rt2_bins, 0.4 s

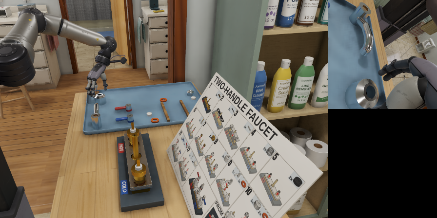R 335 -368 939, 0 0 -100, -69 72 0, 62, tips 12 2 105, 20 77 106, 5 77 105, -9 34 56. Base. Camera -715 -450 1438, 85 -16 -50, -19 -98 -1

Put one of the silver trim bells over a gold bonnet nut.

0 128 128 110 128 128 128 59 128 128 128 128 128 128 128 128 128 128 128 128 128 128 128
